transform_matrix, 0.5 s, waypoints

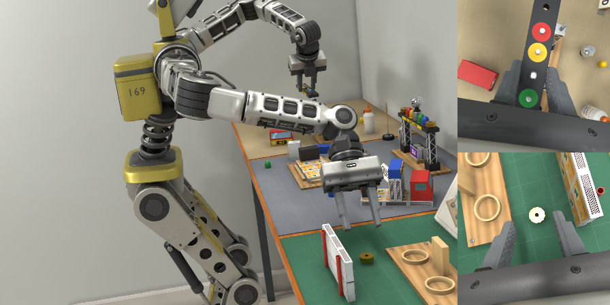R 352 -693 68, -4 -63 -78, -100 5 0, 47. L 444 148 169, 0 52 -86, 100 -1 0, 31. Base. Camera 73 -1685 542, 5 96 -29, 99 -9 -14
right matrix: -0.040 -0.999 -0.036 0.352 -0.775 0.053 -0.630 -0.693 0.631 0.003 -0.776 0.068; gripper: 0.047
left matrix: 0.005 1.000 0.002 0.444 0.857 -0.005 0.516 0.148 0.516 -0.001 -0.857 0.169; gripper: 0.031
base: 0.000 0.000 0.000

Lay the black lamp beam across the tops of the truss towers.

right matrix: -0.055 -0.997 -0.052 0.349 -0.738 0.076 -0.670 -0.712 0.672 0.002 -0.740 0.033
left matrix: 0.005 1.000 0.003 0.479 0.857 -0.005 0.515 0.148 0.516 0.000 -0.857 0.156; gripper: 0.028
